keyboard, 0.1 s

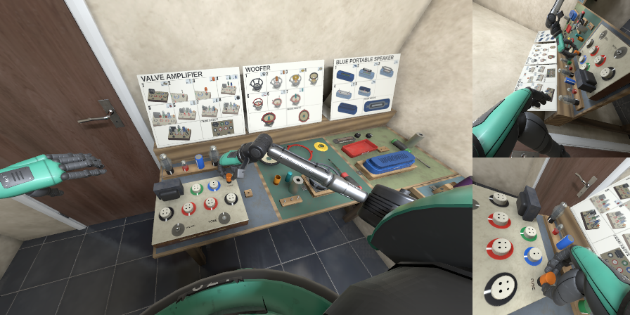R -25 509 370, 1 100 0, -89 1 46, 18, tips 16 31 124, 24 63 125, 6 65 126, -10 42 57, -22 41 52. L -426 364 246, -6 85 53, -83 25 -50, 96, tips 15 12 123, 21 -106 124, 4 -106 125, -13 -107 122, -28 -104 102. Base. Head -14 46. Camera 604, 0 73 68, 100 -1 0

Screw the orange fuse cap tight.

R> e12 x15
